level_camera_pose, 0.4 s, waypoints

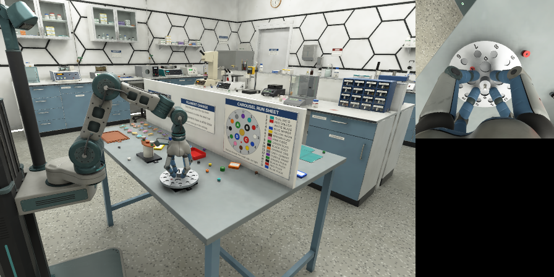R -120 503 976, 0 100 -1, 76 1 65, 36, tips 0 -28 157, 28 0 157, 0 28 157, -28 0 157. Base. Camera 1407, 1 33 94, 100 -2 0
R470626494500600499576501565036t500500500i500500500m500500500r500500500 B500500500

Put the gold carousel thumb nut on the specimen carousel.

R468606496500600499575501567037i501500500m500501500
